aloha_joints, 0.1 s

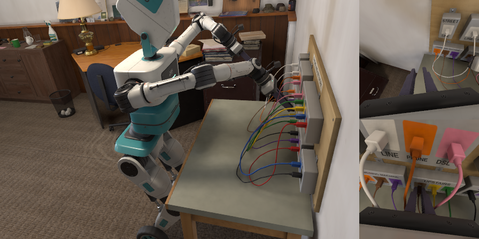R joints 104 -11 -113 57 -105 62 -104, 668 85 131, 66 0 -75, 0 -100 0, 14. L joints 138 60 -116 127 -104 88 -92, 484 315 252, 61 28 -74, 42 -91 0, 25. Torso joints 288. Base. Camera 583 -1064 769, -32 79 -52, 95 30 -11
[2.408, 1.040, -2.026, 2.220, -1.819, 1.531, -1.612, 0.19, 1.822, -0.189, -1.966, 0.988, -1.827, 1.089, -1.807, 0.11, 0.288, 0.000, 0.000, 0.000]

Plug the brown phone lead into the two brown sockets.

[2.404, 1.038, -2.028, 2.215, -1.821, 1.527, -1.614, 0.19, 1.805, -0.200, -1.969, 0.939, -1.834, 1.067, -1.834, 0.00, 0.288, 0.000, 0.000, 0.000]
